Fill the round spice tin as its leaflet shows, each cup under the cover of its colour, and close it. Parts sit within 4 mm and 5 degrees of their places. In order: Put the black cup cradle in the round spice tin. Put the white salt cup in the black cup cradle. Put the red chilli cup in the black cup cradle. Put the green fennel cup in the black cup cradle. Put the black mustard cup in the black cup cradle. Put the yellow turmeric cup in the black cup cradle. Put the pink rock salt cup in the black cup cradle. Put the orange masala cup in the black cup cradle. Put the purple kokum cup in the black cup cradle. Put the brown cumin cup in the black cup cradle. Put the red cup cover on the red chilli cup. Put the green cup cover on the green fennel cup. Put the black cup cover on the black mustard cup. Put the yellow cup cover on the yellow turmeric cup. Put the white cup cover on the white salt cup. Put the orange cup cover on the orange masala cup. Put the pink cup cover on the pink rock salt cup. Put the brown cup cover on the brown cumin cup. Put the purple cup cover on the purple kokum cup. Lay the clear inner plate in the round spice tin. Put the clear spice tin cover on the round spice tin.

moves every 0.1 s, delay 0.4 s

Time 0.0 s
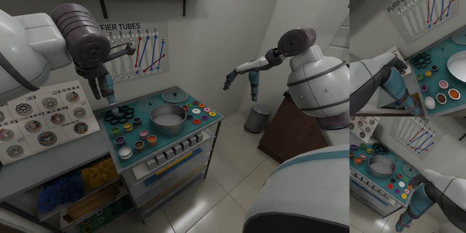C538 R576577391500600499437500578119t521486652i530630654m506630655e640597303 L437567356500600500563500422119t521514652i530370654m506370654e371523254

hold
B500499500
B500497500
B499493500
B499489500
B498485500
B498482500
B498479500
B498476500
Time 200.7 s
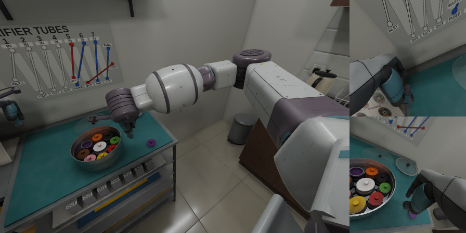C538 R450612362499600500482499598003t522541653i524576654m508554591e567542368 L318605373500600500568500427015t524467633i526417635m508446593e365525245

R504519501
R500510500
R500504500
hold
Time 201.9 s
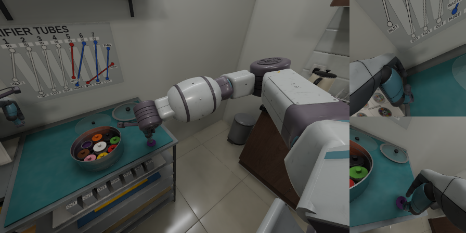C538 R468626368500600500494500600007t521539653i524578655m508554593e581547364 L318605373500600500568500427015t524467633i526417635m508446593e365525245

R499518501
R499513500
hold
R500502500
hold
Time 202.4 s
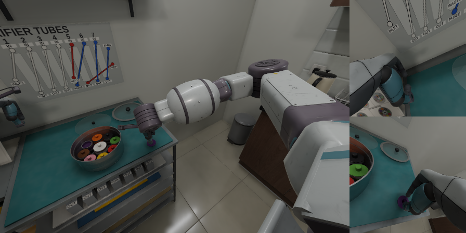C538 R468630368500600500494500600007t521539653i524578655m508554593e580549365 L318605373500600500568500427015t524467633i526417635m508446593e365525245

Rt500503500i500496500
Rt500504500i500495500
Rt500504500i501494500
Rt500504500i501494500
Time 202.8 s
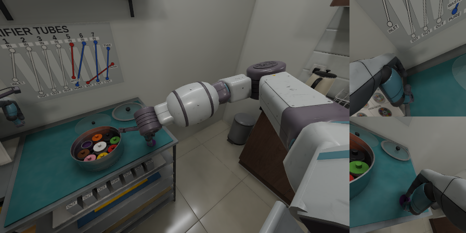C538 R467632368500600500494500600007t521539653i524578655m508554593e580551365 L318605373500600500568500427015t524467633i526417635m508446593e365525245

Rt500501500i500498499
Rt501504499i501494498m500500498
Rt501509497i502491496m500499496
Rt501511496i502488496
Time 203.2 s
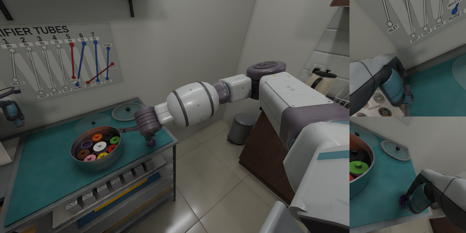C538 R467632368500600500494500600002t521541653i524573655m508554593e580551364 L318605373500600500568500427015t524467633i526417635m508446593e365525245

R500492500500501500500m500500496
R498478499t501511497m501500496e499489501
R490464498500502500500m501500496e491484503
R479456497500502500500m500500496e478482505
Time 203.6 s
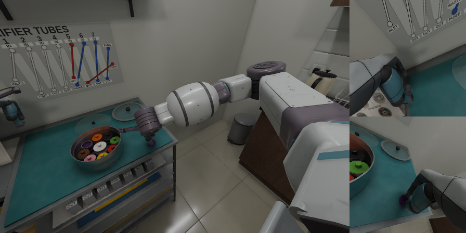C538 R468632368500600500494500600000t522542653i524572655m508554591e580551364 L318605373500600500568500427015t524467633i526417635m508446593e365525245

R465458495500503500500e463484508
R453466493500503499500m500500496e449487510
R446477492500504499500e440491509
R442486492500503499500m500500496e435494505
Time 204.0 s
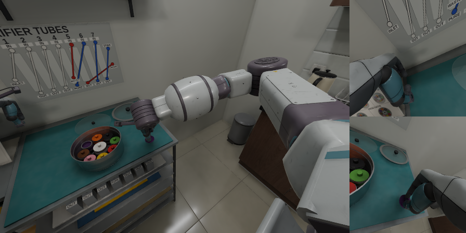C538 R465623368499600500496500600000t521543653i524571655m509554586e579547365 L318605373500600500568500427015t524467633i526417635m508446593e364525245

R441491492500503500500e435497501
R441496492500503500500m500501498e436500498
R442500491500504500500e437503495
R441501491500503500500e437503491
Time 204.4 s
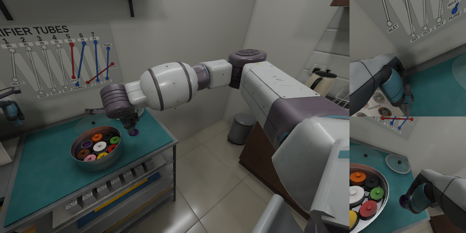C538 R446610365500600500501500600000t521543653i524571655m509554581e560541368 L318605373500600500568500427015t524467633i526417635m508446593e365525245

R441503492501503501500e440503488
R441506492501503501500e442505485
R447510492501503501500e448508484
R455514493501503501500e456510484
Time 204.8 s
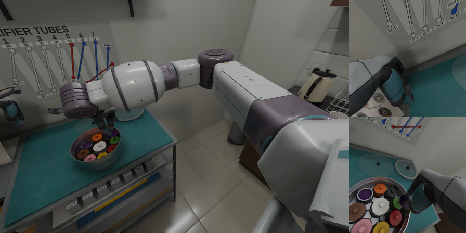C538 R422608362501600499506501600000t521543653i524571655m509555579e534541368 L318605373500600500568500427015t524467633i526417635m508446593e365525245

R470517496e470510488
R486516499500501501500
R497511501
hold
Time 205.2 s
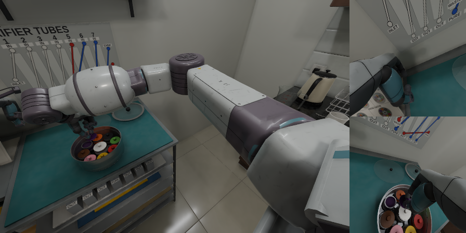C538 R399611359501600500510500599000t521543653i524571655m509555579e509543363 L318605373500600500568500427015t524467633i526417635m508446593e365525245

R501501501
R501501500
hold
hold
